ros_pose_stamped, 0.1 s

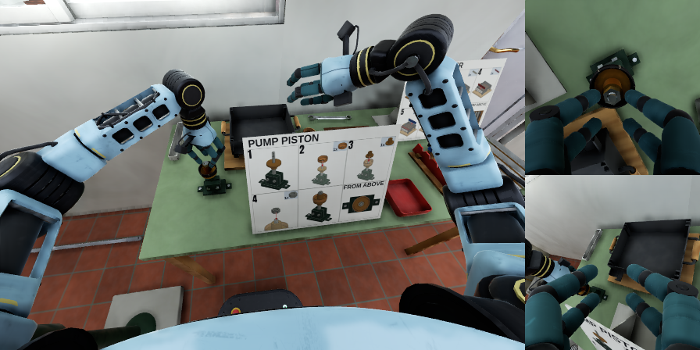R 534 -138 1141, 58 57 -58, 37 -82 -44, 30, tips 19 -23 131, 19 23 131, -19 23 131, -19 -23 131. L 530 121 944, 0 0 -100, 42 91 0, 25, tips 18 21 131, 19 -21 131, -19 -20 131, -19 20 131. Base. Camera 126 -8 1373, 60 -6 -80, -10 -99 0
right_pose: {position: {x: 0.5341, y: -0.1384, z: 1.1415}, orientation: {x: -0.884, y: -0.095, z: -0.358, w: 0.287}}
right_gripper: {position: 0.0302}
right_thumb: {thumb_x: 0.0186, thumb_y: -0.0232, thumb_z: 0.1310}
right_index: {index_x: 0.0186, index_y: 0.0231, index_z: 0.1311}
right_middle: {middle_x: -0.0186, middle_y: 0.0231, middle_z: 0.1311}
right_ring: {ring_x: -0.0186, ring_y: -0.0231, ring_z: 0.1311}
left_pose: {position: {x: 0.5297, y: 0.1209, z: 0.9438}, orientation: {x: 0.217, y: 0.976, z: 0.000, w: 0.000}}
left_gripper: {position: 0.0250}
left_thumb: {thumb_x: 0.0184, thumb_y: 0.0207, thumb_z: 0.1312}
left_index: {index_x: 0.0186, index_y: -0.0205, index_z: 0.1310}
left_middle: {middle_x: -0.0186, middle_y: -0.0202, middle_z: 0.1310}
left_ring: {ring_x: -0.0186, ring_y: 0.0202, ring_z: 0.1308}
base: {forward: 0.0000, left: 0.0000, turn_left: 0.000}

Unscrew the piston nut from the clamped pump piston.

right_pose: {position: {x: 0.5342, y: -0.1383, z: 1.1414}, orientation: {x: -0.883, y: -0.095, z: -0.358, w: 0.287}}
right_gripper: {position: 0.0307}
right_thumb: {thumb_x: 0.0186, thumb_y: -0.0228, thumb_z: 0.1311}
right_index: {index_x: 0.0186, index_y: 0.0235, index_z: 0.1312}
right_middle: {middle_x: -0.0186, middle_y: 0.0235, middle_z: 0.1312}
right_ring: {ring_x: -0.0186, ring_y: -0.0235, ring_z: 0.1312}
left_pose: {position: {x: 0.5218, y: 0.1126, z: 0.9433}, orientation: {x: 0.508, y: 0.861, z: -0.001, w: 0.000}}
left_gripper: {position: 0.0247}
left_thumb: {thumb_x: 0.0184, thumb_y: 0.0213, thumb_z: 0.1312}
left_index: {index_x: 0.0186, index_y: -0.0202, index_z: 0.1310}
left_middle: {middle_x: -0.0186, middle_y: -0.0203, middle_z: 0.1309}
